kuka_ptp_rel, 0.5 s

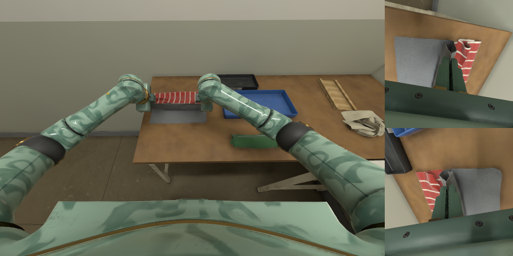R joints 58 15 -63 89 57 -105 1, 578 -59 76, 51 -1 -86, -86 -2 -51, 2. L joints 51 35 -53 100 61 -97 -11, 576 203 76, 51 1 -86, 86 0 51, 2. Torso joints 324. Base. Head 0 58. Camera 141 0 545, 53 0 -85, 0 -100 0

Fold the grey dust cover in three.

R: PTP_REL {A1 -4.53, A2 2.80, A3 -3.15, A4 6.84, A5 -8.96, A6 2.40, A7 3.97}
R: GRIP(2.9)
L: PTP_REL {A1 -6.17, A2 3.06, A3 -1.30, A4 6.69, A5 -10.66, A6 5.16, A7 3.37}
L: GRIP(2.0)
